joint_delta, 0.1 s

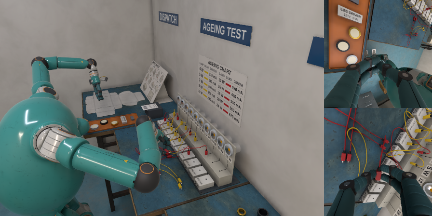R joints 64 65 -48 124 55 -82 46, 496 -191 123, 48 8 -87, 79 39 47, 6, tips 0 -11 144, 12 13 146, -12 12 145. L joints 70 113 -63 104 -41 77 -87, 360 395 230, -2 -51 -86, -3 -86 51, 0, tips 0 5 144, 12 -3 146, -12 -3 146. Torso joints 461. Base. Camera 36 -984 824, 44 78 -45, 86 -51 -3

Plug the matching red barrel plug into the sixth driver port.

R449469531509368531671494t500507497i500494498m500494498 L500500500500500500500501t500499500i500500499m500500499 B500500500
